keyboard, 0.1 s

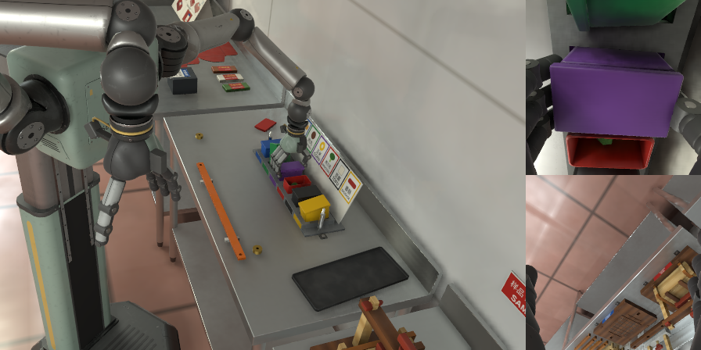R -143 553 645, 0 100 0, 50 0 87, 126, tips 0 -75 145, 23 74 147, 0 74 147, -23 74 147. L 209 1041 1506, 1 100 0, 94 0 35, 80, tips 0 51 144, 23 -47 146, 0 -47 146, -23 -46 146. Base. Camera 1101, 6 58 81, 99 -11 0

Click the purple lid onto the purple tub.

L> x15
